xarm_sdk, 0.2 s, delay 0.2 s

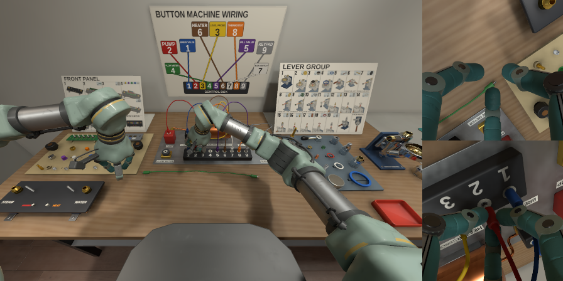R 598 72 62, 31 24 -92, 71 59 39, 9, tips 0 -14 145, 10 7 144, -9 6 145. L 401 302 150, 0 29 -96, 0 96 29, 23, tips 0 20 146, 17 -9 146, -17 -10 146. Base. Head 0 42. Camera 110 2 549, 73 0 -68, 0 -100 0
right.set_servo_cartesian([597.6, 71.7, 62.4, 157.1, 0.6, 129.6])
right.set_gripper_position(52)
right.move_thumb(0.0, -14.0, 144.5)
right.move_index(10.2, 6.8, 144.3)
right.move_middle(-9.0, 5.8, 144.6)
left.set_servo_cartesian([401.1, 301.9, 149.7, 162.9, -0.1, 179.9])
left.set_gripper_position(138)
left.move_thumb(0.0, 20.0, 146.4)
left.move_index(16.6, -9.4, 146.4)
left.move_middle(-17.0, -9.7, 146.3)
base.move(0.0, 0.0, 0.0)
head.move(-0.1, 42.4)

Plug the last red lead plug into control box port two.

right.set_servo_cartesian([598.0, 71.7, 48.7, 156.8, 0.9, 129.6])
right.set_gripper_position(3)
right.move_thumb(0.0, -9.9, 142.5)
right.move_index(-5.9, 2.9, 135.3)
right.move_middle(6.8, 2.6, 135.8)
left.set_servo_cartesian([401.0, 301.9, 149.8, 162.9, -0.1, 179.9])
left.set_gripper_position(139)
left.move_index(16.6, -9.6, 146.3)
left.move_middle(-16.7, -9.8, 146.3)
base.move(0.1, -0.1, 0.0)
